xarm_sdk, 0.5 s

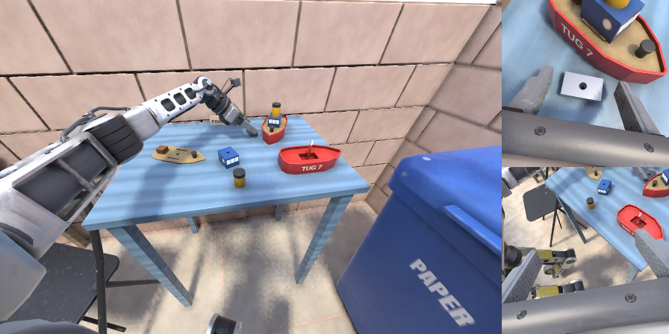R 373 -226 344, 8 80 -60, 99 -13 -5, 110. L 692 171 36, 42 -61 -67, -83 -56 0, 73. Base. Head 15 39. Camera 123 22 314, 75 19 -63, 25 -97 0
right.set_servo_cartesian([373.4, -226.4, 344.3, -175.5, -53.1, 78.9])
right.set_gripper_position(850)
left.set_servo_cartesian([692.1, 171.4, 36.1, -179.8, -47.9, -56.2])
left.set_gripper_position(565)
base.move(0.0, 0.0, 0.0)
head.move(14.6, 39.2)

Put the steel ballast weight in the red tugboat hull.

left.set_servo_cartesian([695.1, 167.6, 25.5, -179.7, -47.9, -56.2])
left.set_gripper_position(256)
base.move(-0.2, 0.0, 0.0)
